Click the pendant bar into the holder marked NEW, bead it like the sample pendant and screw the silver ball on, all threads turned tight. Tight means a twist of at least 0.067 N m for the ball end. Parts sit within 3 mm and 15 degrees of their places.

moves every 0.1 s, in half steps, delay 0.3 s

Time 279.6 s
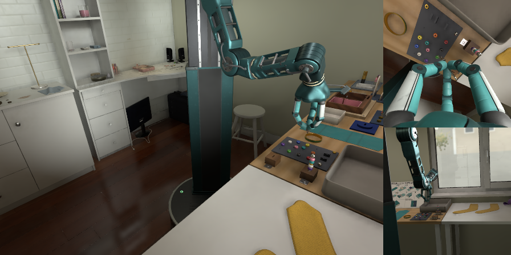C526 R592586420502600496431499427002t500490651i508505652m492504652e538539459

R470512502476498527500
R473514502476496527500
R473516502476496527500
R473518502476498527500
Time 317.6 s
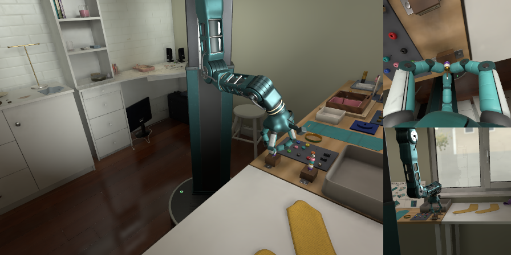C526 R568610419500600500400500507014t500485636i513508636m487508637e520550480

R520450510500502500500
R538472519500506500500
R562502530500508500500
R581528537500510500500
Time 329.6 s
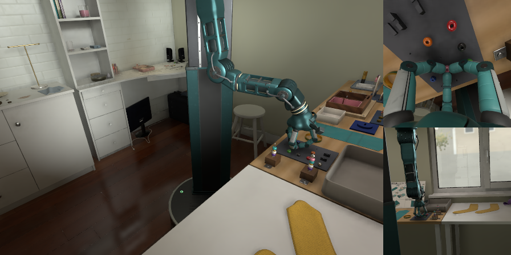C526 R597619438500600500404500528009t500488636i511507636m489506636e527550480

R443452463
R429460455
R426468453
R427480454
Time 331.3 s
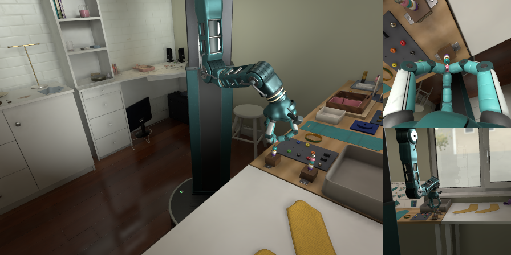C526 R567600419500600500404500528009t500488636i511507636m489506636e519550482

R500516500
R500516500
R500514500
R500510500
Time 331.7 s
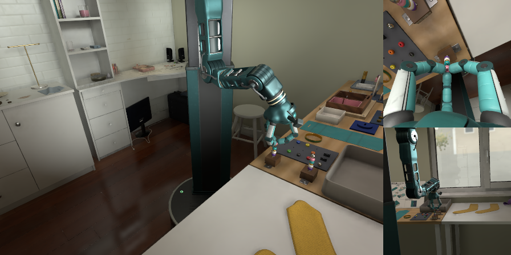C526 R568602419500600500404500528009t500488636i511507636m489506636e519550482

hold
hold
Rt500503498i495497496m505497496
Rt500501500i498499499m502499499
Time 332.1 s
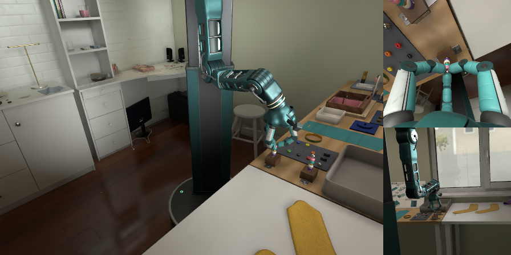C526 R568605419500600500404500528009t500488636i511507636m489506636e519550482

R500500500t500499500i501500500m499500500
Rt500498500i501501500m499501500
Rt500497500i502501500m498501500
Rt500497500i503502500m497502500
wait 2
Rt500499500
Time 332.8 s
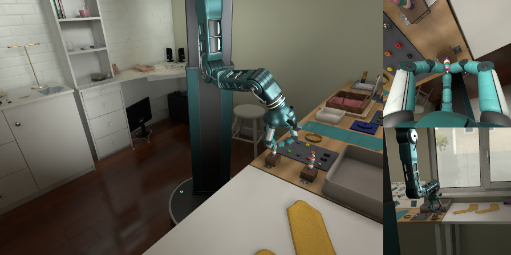C526 R568605419500600500404500528011t500486636i512507636m488507636e519550482

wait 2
R506474499500498500500
R518452495500494500500
R546456487500482500500
R572472480500470500500
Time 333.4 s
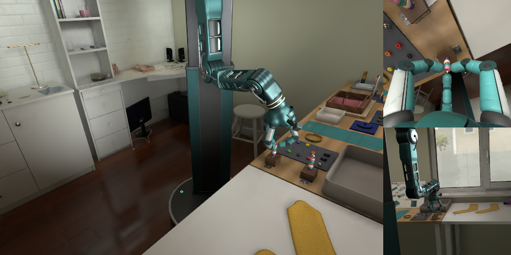C526 R568605419500600500404500528017t500483636i515508636m486508636e519550482

R586490477502466501500
R586504477502466501500
R578520478501468498500
R569538480499472497500
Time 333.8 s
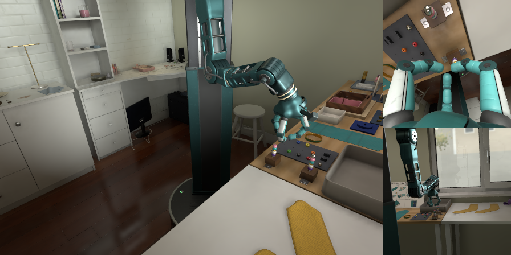C526 R577597417500600499401500515017t500483636i515509636m486508636e525549474

R561554482498474499500
R552562486498478499500
R542558489501484498500
R533548490501488498500
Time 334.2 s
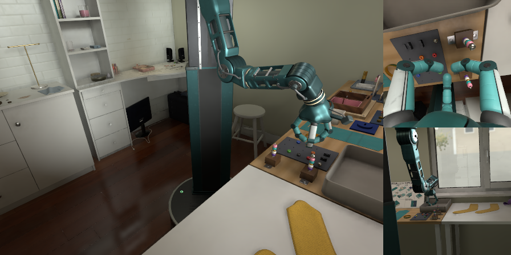C526 R595601412499600500400499491017t500483636i515509636m486508636e536545462

R518526495499492497500
hold
hold
hold
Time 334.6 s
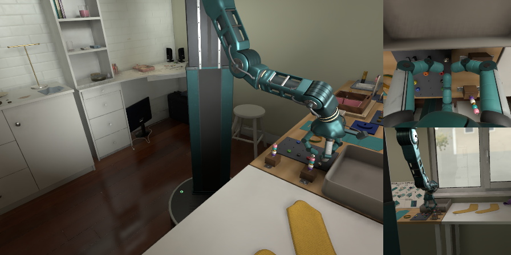C526 R605613409499600501403499477017t500483636i515509636m486508636e546538453

hold
hold
hold
R498514499
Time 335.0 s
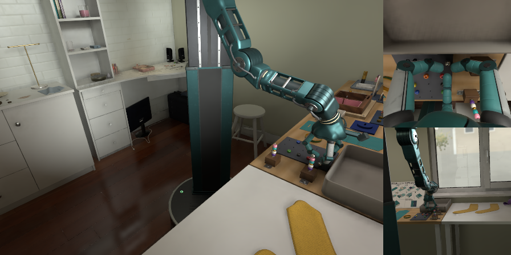C526 R605614409500600500403500476017t500483636i515509636m486508636e546538453

R498528499
R498528499
R500520500
R500512500
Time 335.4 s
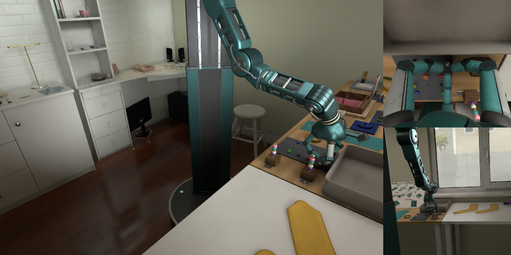C526 R605615409500600500403500476017t500483636i515509636m486508636e546538452

R500506500
hold
hold
Rt500503500i498499500m502499500
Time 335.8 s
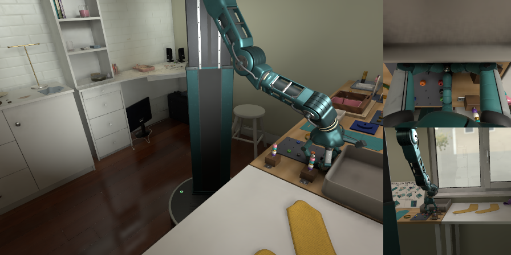C526 R605620409500600500403500476017t500483636i515509636m486508636e548536451

Rt500505500i496497500m504498500
Rm504498500
Rt500504500i496497500m504497500
Rt500504500i496497500m502499500
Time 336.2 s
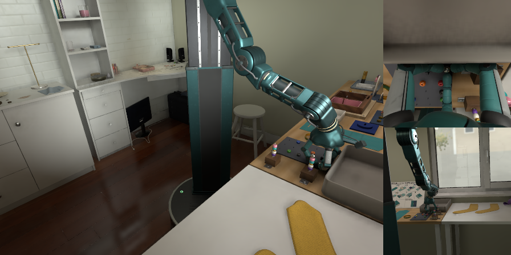C526 R605620409500600500403500476015t500485636i514508637m486508636e548536451

Rt500499500i499500499
Rt500501498i497498497m504498497
Rt500503497i496497496m505497496
Rt500503498
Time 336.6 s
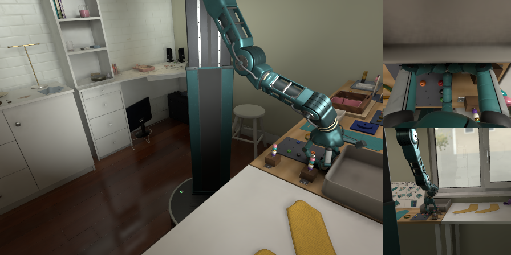C526 R605620409500600500403500476007t500488637i510506637m489506637e548536451

Rm505497496
hold
hold
R500494500
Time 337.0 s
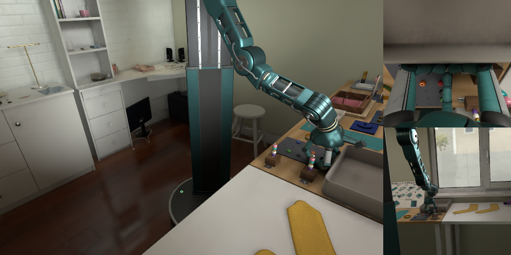C526 R605620409500600500403500476007t500488636i510506637m489506637e548536451

R500482500e500482500
R500466500e501462498
R500454500e500456500
R500450500e498460503
R500454500e498462503
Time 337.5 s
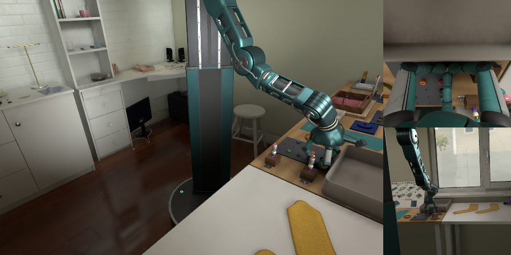C526 R605619409500600500403500476007t500488636i510506637m489506637e548535451

R500464500e500460500
R500478500e505462496
R500492500
hold
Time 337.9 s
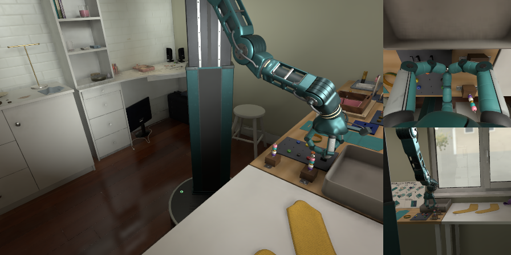C526 R605608409500600500403500476007t500488636i510506637m489506637e547526451

hold
hold
hold
R486496503500492500500
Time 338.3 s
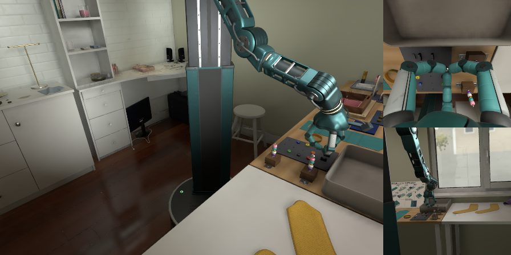C526 R605606409500600500403500476007t500488636i510506637m489506637e548521451

R474494507500482500500
R463492510500474500500
R458490511500470500500
R454492513500468500500
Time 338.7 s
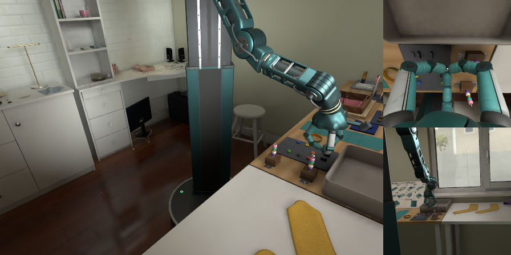C526 R603605410500600500404500472007t500488636i510506637m489506637e547522451

R454492513500466500500t500504498i494496496m506496495
R454490513501466503500t500504497i494496495m507495494
R454490513501468503500
R456492513502468501500m507495494
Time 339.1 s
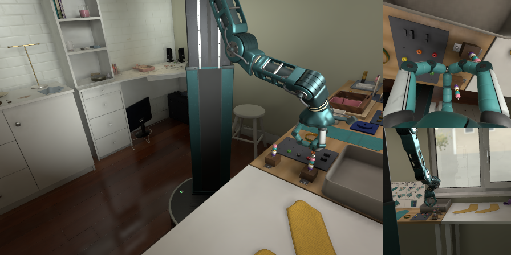C526 R594603412501600500413501450007t500488636i510506637m489506637e541526454

R454492513502468501500
R454492513500468500500m507495494
R451494514500468500500i494496496m506496495
R454494513501470503500i494496495m507495494
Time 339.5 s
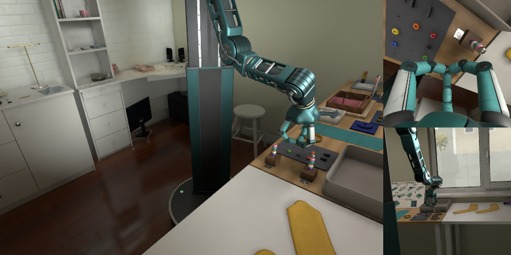C526 R584601415500600500428500430007t500488636i510506636m489506637e536528457

R456496513501474503500m507495494
R462498511502478501500m507495494
R469502508502482501500t500503498i496497497m505496496
R481502504499490502500m505496496
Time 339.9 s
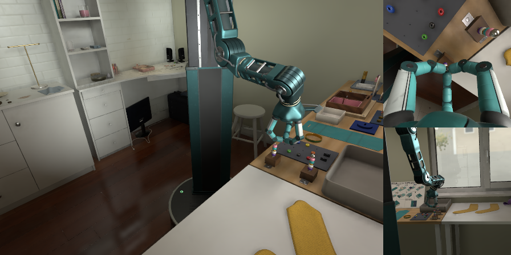C526 R573600418500600500447500415007t500488636i510506636m489506637e532530459

Rm505496496
Rm505496496
hold
hold
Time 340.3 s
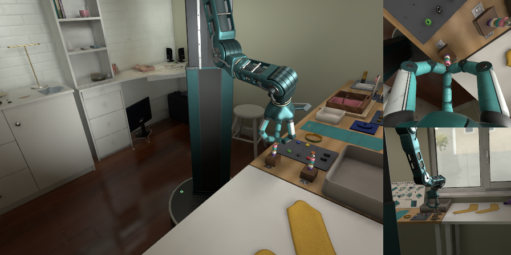C526 R567600419500600499456500410007t500488636i510506636m489506637e530531461

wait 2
R500506500
R502510501
R502510501
R500510500
hold
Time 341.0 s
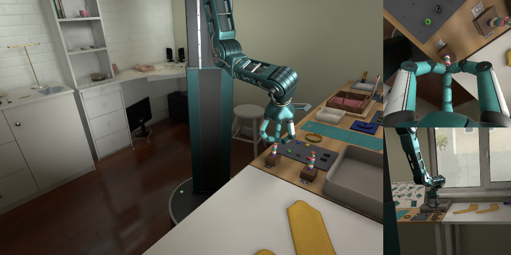C526 R568600419500600500456500410007t500488636i510506636m489506637e530531461

hold
R500502500500522500500i495496496m506495495
R500502500500548500500t500504498i495496496m506495495
R500504500500574500500i494496496m507495495
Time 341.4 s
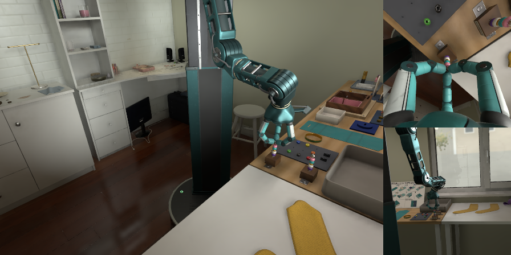C526 R568602419500600500456500410007t500488636i510506636m489506637e530531461

R500504500500592500500t500504497i494496495m507495494
R499502502498600499500i494496495m507495494
R499502502498602499500i494496495m507495494
R499502502499602497500m507495495
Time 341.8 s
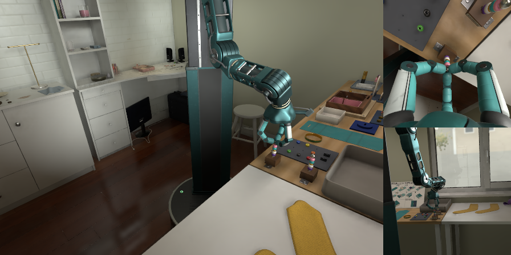C526 R568602419499600500436499423007t500488636i510506636m489506636e527532465

R499502502498600499500t500504498i494496496m507495495
R499502502500598500500i494496496m507495495
R499502502498596499500i494496496m507495495
R499502502498582499500i494496496m507495495
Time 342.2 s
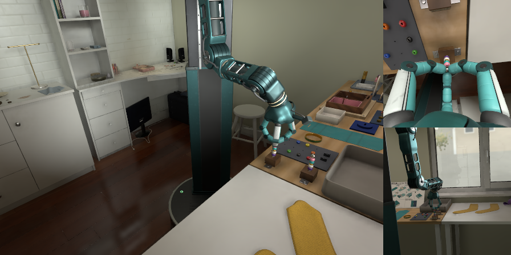C526 R567602419500600500400500497007t500488636i510506636m489506636e521535477

R501502503498562499500i494496496m507494495
R501502503500536500500i494496495m507494494
R499502502500514500500i494496495m507494494
Ri494496495m507494494
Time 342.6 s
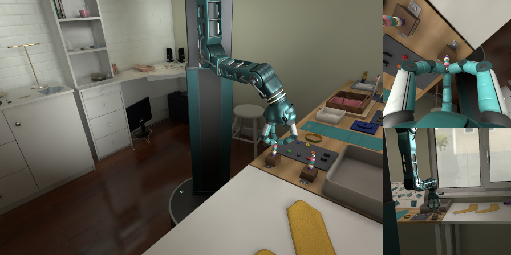C526 R567602419500600500421500561007t500488636i510506636m489506636e518536485

Ri494496496m507494495
Ri495496497m506495496
Rt500501499i498499498m502498498
Rt500499500i501500500m499500500
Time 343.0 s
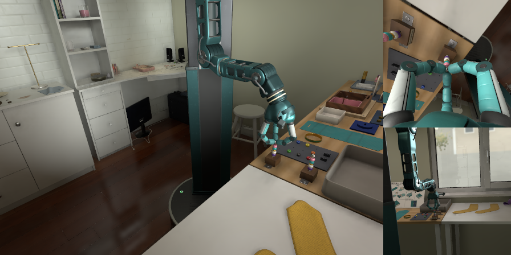C526 R567602419500600500432500573007t500488636i510506636m489506636e518536486

Ri501501500m499501500
Rt500498500i502501500m498501500
Rt500497500i503501500m497502500
Rt500497500
hold
R501500498500496500500
R503498499501476503500
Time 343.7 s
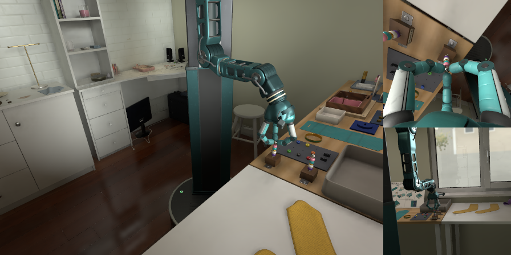C526 R567602420500600500432500573013t500485636i513507636m487508636e517536486

R503496499504450505500
R501498498507422512500t500500501
R501500498508402514500i501500500
R501500498505392515500
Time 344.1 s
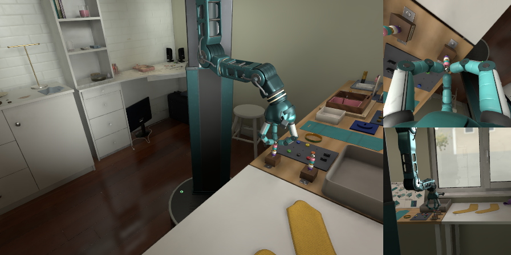C526 R568602420498600501423498564015t500484636i513508636m486508636e518536485

R501498498500388514500
R503498499498388515500
R502498501495388516500
R499500502490388515500
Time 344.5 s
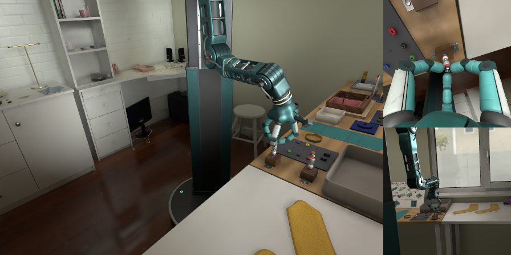C526 R567602420487599499401487495016t500484637i514508636m486508636e523535477

R499500502488388511500
R500500500487388509500
R499500502487390506500
R497500501489390502500
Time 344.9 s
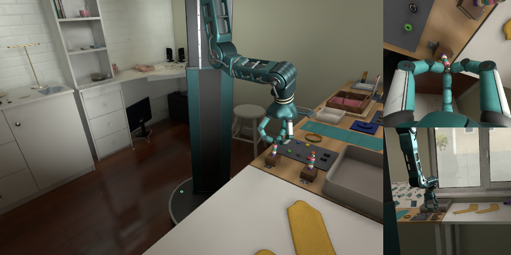C526 R567602419484597482433476430016t500484637i514508636m486508636e527534471

R497500501494388501500
R498500499499388502500
R499500497502388501500
R501500498502390501500
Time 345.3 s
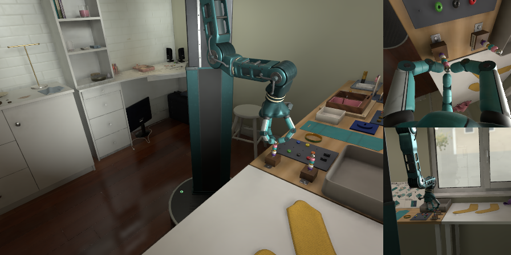C526 R567602419507594466518465408016t500484637i514508636m486508636e527534474

R501500498500390500500
R501500498500388500500
R501500498499388502500
R501500498499388502500
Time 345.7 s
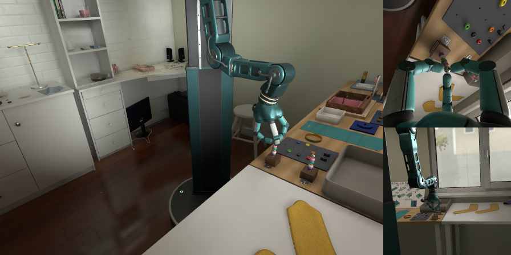C526 R568602419530594483581466452016t500484637i514508636m486508636e526534474

R500500500500388500500
R501500498500388500500
R501500498500388500500
R502498501500388500500
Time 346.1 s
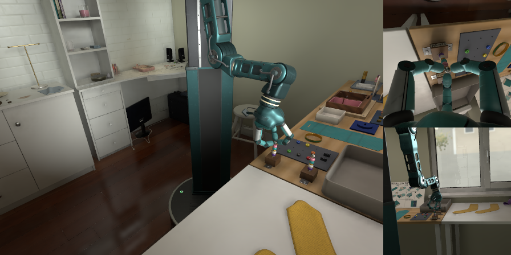C526 R568602419533594511589466529016t500484637i514508636m486508636e527534472

R502498501498390499500
R502500501498390499500
R502500501498390499500
R503500499500408500500
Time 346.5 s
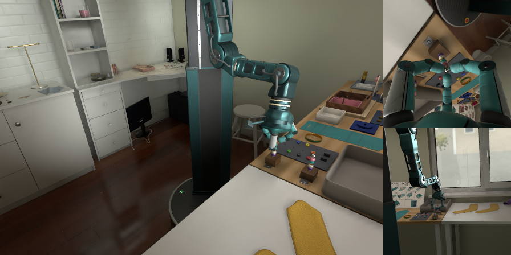C526 R568602420513594532537465586016t500484637i514508636m486508636e529533470

R500500500500430500500t500502500i498499500m502499500
R498500499498460499500t500505500i496498500m504498500
Rt500505500
Rt500505500i496498500m504498500
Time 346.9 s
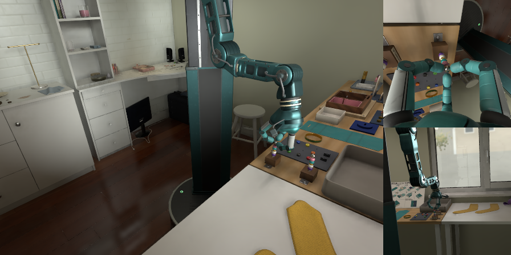C526 R568602420488594533469465588016t500484637i514508636m486508636e530533469

Rt500499500i496498500m504498500
R499500502t500501499i499499499m500500499
Rt500503497i497498497m503498497
Rt500505497i494497495m505497495
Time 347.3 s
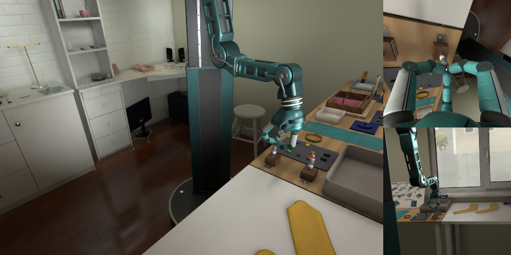C526 R568602419485594530458466585008t500488637i511506637m489506636e530533469

Rt500506496i493496494m507496495
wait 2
R499502502502524501500
R499504502502554501500
R496506502500582500500
R495508504500600500500
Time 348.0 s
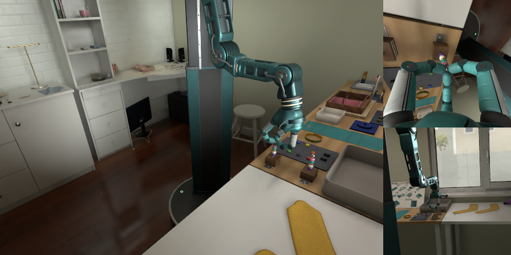C526 R568602419486594531461466586007t500488636i511506637m489506636e530533470

R495508504500608500500
R497508505502612501500
R496508507502612501500
R496508507502610501500
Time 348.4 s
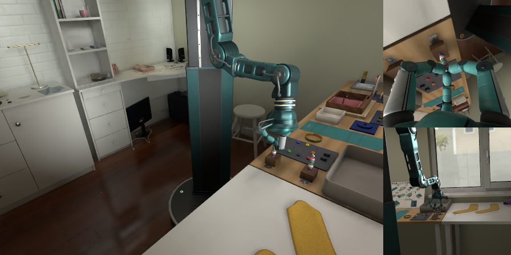C526 R568602419508594533520466592008t500488636i511506636m489506636e529533470

R498508506502612501500
R498508506502612501500
R500508507502610501500
R500508507503610502500
